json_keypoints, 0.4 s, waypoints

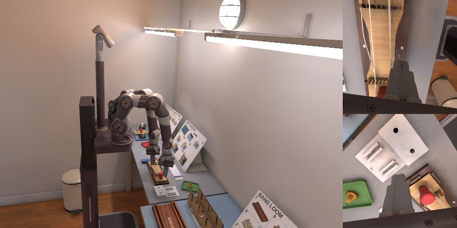R 330 -316 116, 0 -1 -100, -87 49 0, 0. L 289 -104 87, -1 1 -100, -99 13 1, 0. Base. Camera -86 -1591 992, 30 90 -32, 95 -29 7
{"right": {"points": [329.2, -315.4, 235.8, 338.2, -321.0, 115.8, 320.8, -311.1, 115.7]}, "left": {"points": [290.1, -104.5, 206.5, 279.6, -102.3, 86.6, 299.4, -104.9, 86.4]}, "base": [0.0, 0.0, 0.000]}

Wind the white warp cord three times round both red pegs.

{"right": {"points": [326.6, -256.6, 223.3, 335.8, -261.5, 103.3, 318.3, -251.6, 103.3]}, "left": {"points": [295.4, -59.1, 219.0, 284.9, -55.6, 99.1, 304.7, -59.2, 98.9]}, "base": [0.1, 0.0, 0.000]}
